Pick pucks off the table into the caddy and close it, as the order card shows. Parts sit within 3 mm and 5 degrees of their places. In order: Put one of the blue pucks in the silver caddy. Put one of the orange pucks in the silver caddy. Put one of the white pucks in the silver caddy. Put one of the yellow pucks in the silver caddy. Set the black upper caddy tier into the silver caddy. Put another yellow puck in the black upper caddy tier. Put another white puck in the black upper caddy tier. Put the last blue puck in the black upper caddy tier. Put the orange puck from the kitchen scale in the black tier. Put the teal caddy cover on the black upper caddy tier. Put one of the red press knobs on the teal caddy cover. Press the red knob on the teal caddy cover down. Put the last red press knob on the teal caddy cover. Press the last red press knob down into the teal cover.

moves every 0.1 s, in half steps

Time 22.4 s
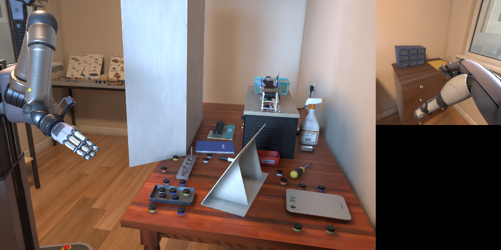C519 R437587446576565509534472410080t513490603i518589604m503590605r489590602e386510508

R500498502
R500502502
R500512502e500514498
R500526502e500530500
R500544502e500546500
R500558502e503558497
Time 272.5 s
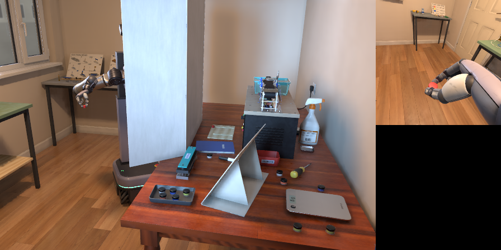C519 R336635732533579448416500446005t515526605i513549606m506538553r492536547e300631823

B516480511
B519476513
B523473515
B526469518
B529465520
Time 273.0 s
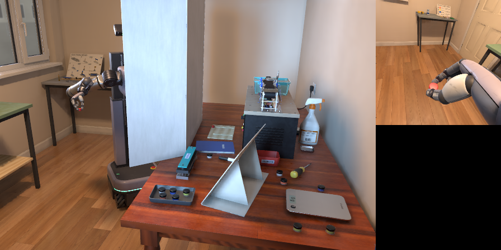C519 R335635714536579450419500442005t512525605i513549605m506538553r492536547e294631804

B532461522
B535458523
Rt503517494i503483493 B537455525
B539452527
B542450529
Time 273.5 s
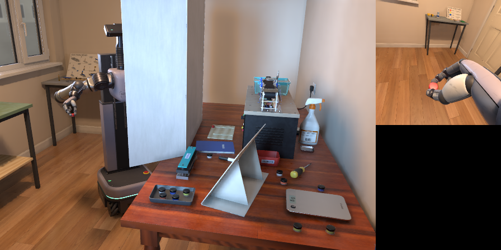C519 R334635684540579453424500435005t512526604i515549606m506538553r492536547e285631769

B544448530
Rt504518494 B546446531
B547444531
B548443532
B549442533
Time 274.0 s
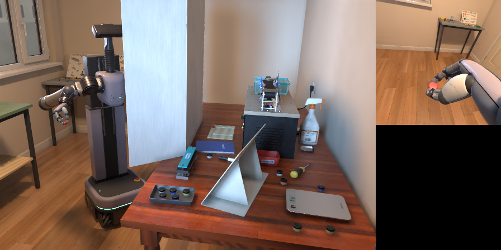C519 R337635644545579458432500427005t513526604i516549606m506538553r492536547e279631724

B549442534
B550441534
B550441533
Rt505518494 B550441533
B549442533
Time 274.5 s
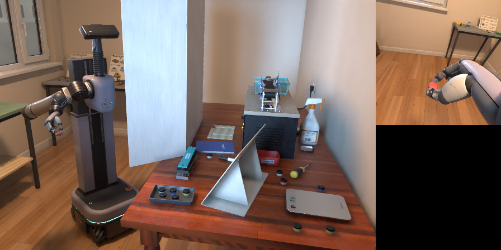C519 R346635603550579464442500419005t513526604i516549606m506538553r492536547e279631675

B548443533
B546445532
B545446530
B544448529
B542450528
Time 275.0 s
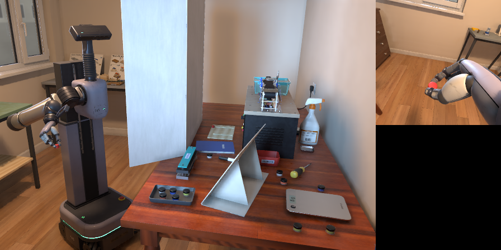C519 R359635565554579470451500413005t515525605i516549606m506538553r492536547e283630629

B540453527
B537455526
B535458524
B532461522
B529465519
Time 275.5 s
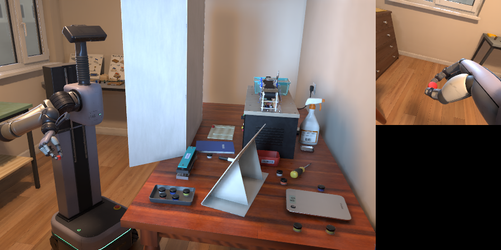C519 R372635536556579475459500409005t515525605i516549606m506538553r492536547e291630593

B525469517
B522473515
B519477514
B516481511
B512485508
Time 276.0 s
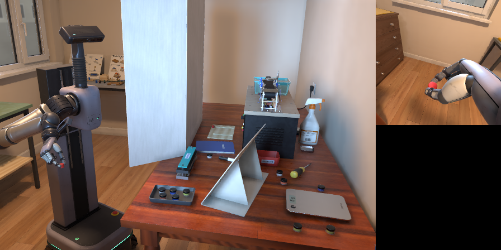C519 R381635520557579478464500407005t515525605i516549606m506538553r492536547e297630573

B509489506
B505494504
B502496503
B501493508
B502484519
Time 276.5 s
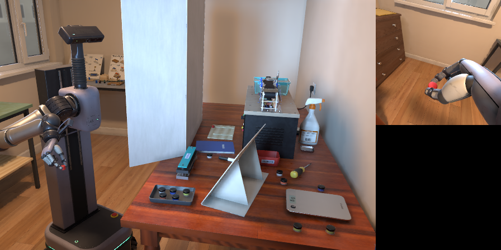C519 R384635516558579479466500406005t515525605i516549606m506538553r492536547e299631567

B504474531
B506465542
B507457552
B509450561
B511444568
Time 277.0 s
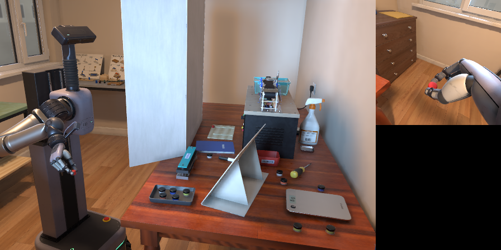C519 R399635505561579489482500402005t515525605i516549606m506538553r492536547e307631541

B512439574
B513435578
B514433581
B514433582
B514434581
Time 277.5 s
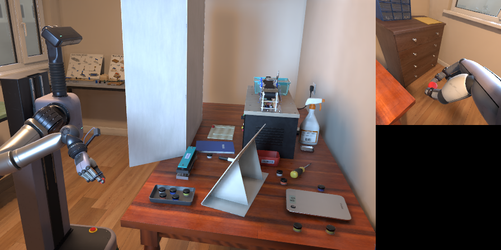C519 R430635491561579506510500401005t515525605i516549606m506538553r492536547e332631500

B513436578
B512440573
B511445567
B509452559
B507459550
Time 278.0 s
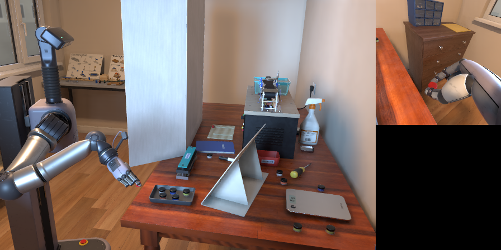C519 R461635486558579522535500406005t515525605i516549606m506538553r492536547e363630470

B506467540
B504476530
B502486518
hold
hold
